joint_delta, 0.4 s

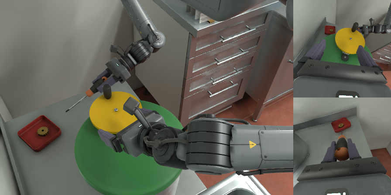R joints -6 42 -89 96 84 -14 -138, 264 -246 106, 93 -7 -36, -10 -99 -7, 33. L joints 33 63 -46 117 -51 19 -135, 399 126 353, 2 -86 -52, -100 -3 1, 94. Torso joints 472. Base. Camera 619 501 920, -42 -53 -74, -78 62 0

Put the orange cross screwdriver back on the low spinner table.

R320349741313495684530468 L500499500499500499500500 B500500500
